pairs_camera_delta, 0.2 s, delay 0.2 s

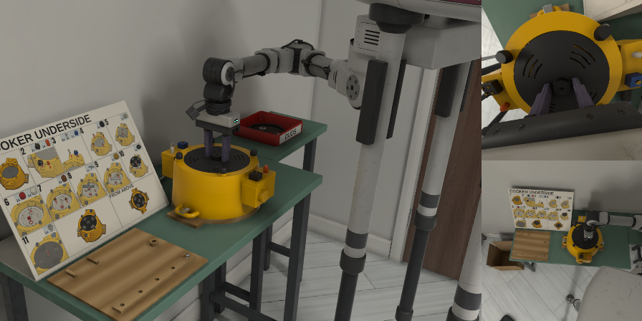R -63 -16 1377, -4 91 40, -84 -25 49, 42. Base. Camera 1447, 4 -91 -41

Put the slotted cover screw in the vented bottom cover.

position x=+0 y=-15 z=-12 rotation rx=+0.0 ry=+0.0 rz=+0.1 grip=-1 | base forward=+0 left=+0 turn_left=+0.0
